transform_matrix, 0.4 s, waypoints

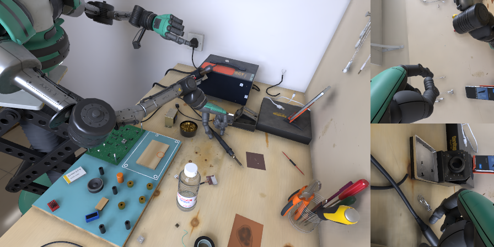R 653 -146 14, 18 -47 -86, 93 36 0, 20, tips 15 23 124, 15 71 125, 6 43 74, -10 40 66, -22 39 60. L 545 83 282, 95 -6 -32, -5 94 -33, 0, tips 33 -78 95, 29 -110 121, 6 -40 64, -10 -38 58, -22 -37 55. Base. Camera 434 -728 558, 13 76 -64, 99 -10 7
right matrix: -0.307 0.934 0.181 0.653 0.807 0.356 -0.472 -0.146 -0.505 0.001 -0.863 0.014; gripper: 0.020; thumb: 0.015 0.023 0.124; index: 0.015 0.071 0.125; middle: 0.006 0.043 0.074; ring: -0.010 0.040 0.066; little: -0.022 0.039 0.060
left matrix: -0.321 -0.052 0.946 0.545 -0.328 0.943 -0.059 0.083 -0.889 -0.329 -0.319 0.282; gripper: 0.000; thumb: 0.033 -0.078 0.095; index: 0.029 -0.110 0.121; middle: 0.006 -0.040 0.064; ring: -0.010 -0.038 0.058; little: -0.022 -0.037 0.055
base: 0.000 0.000 0.000

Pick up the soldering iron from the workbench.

right matrix: -0.308 0.934 0.180 0.653 0.807 0.357 -0.471 -0.146 -0.504 0.000 -0.863 0.014; gripper: 0.004; thumb: 0.016 0.034 0.122; index: 0.016 0.060 0.123; middle: 0.006 0.043 0.071; ring: -0.010 0.040 0.063; little: -0.021 0.039 0.058
left matrix: -0.321 -0.052 0.946 0.545 -0.328 0.943 -0.059 0.083 -0.889 -0.330 -0.319 0.281; thumb: 0.033 -0.079 0.095; index: 0.029 -0.111 0.121; middle: 0.006 -0.039 0.064; little: -0.022 -0.037 0.054
